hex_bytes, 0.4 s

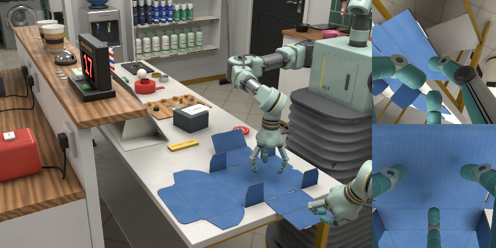R 277 697 1161, 0 100 0, -5 0 -100, 73, tips 0 -45 147, 38 22 147, -39 22 146. L 395 717 907, -24 85 47, 39 53 -75, 10, tips 0 0 147, 17 -9 108, -17 -10 108. Base. Camera 1531, 0 42 91, 100 0 0

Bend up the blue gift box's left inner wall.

8158089378008008007A48008008008008008008008008007FA8C79778CB7F07FDEE7800800800800800800800800800800800800
